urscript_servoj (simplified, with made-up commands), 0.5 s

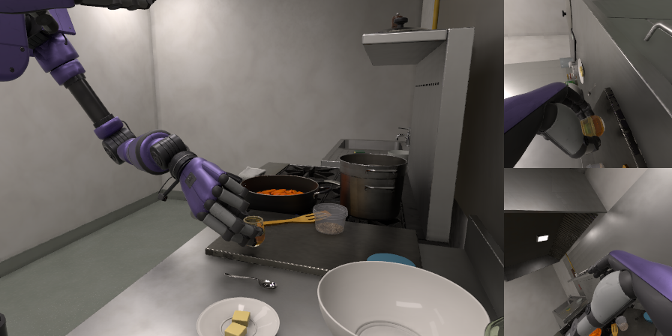R joints 32 23 -15 114 89 -51 29, 682 -42 1520, -20 96 -21, 87 27 42, 168, tips 26 -19 216, 37 182 218, 7 183 219, -22 184 213, -49 181 180. L joints 21 20 -35 94 4 -38 -42, 896 219 987, 76 34 -56, -41 91 0, 54, tips 26 -40 218, 42 -122 219, 10 -120 219, -18 -75 98, -39 -73 89. Torso joints 737. Camera 1209 -589 1348, -35 91 -22, 94 35 -1
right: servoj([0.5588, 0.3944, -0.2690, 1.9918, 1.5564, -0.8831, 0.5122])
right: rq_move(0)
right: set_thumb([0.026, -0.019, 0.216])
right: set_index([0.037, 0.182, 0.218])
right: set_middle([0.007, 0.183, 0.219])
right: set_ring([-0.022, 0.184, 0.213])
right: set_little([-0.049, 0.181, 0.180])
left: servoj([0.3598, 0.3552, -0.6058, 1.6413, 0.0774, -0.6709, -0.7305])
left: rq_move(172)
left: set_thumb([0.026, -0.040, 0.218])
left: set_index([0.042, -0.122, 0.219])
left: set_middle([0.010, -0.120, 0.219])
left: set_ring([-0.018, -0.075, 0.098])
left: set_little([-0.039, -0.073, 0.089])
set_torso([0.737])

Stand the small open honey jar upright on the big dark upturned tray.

right: set_thumb([0.026, -0.018, 0.216])
left: servoj([0.3568, 0.3564, -0.6052, 1.6460, 0.0756, -0.6728, -0.7295])
left: rq_move(118)
left: set_thumb([0.026, -0.023, 0.217])
left: set_index([0.041, -0.140, 0.219])
left: set_middle([0.012, -0.140, 0.219])
left: set_ring([-0.018, -0.072, 0.112])
left: set_little([-0.036, -0.068, 0.104])
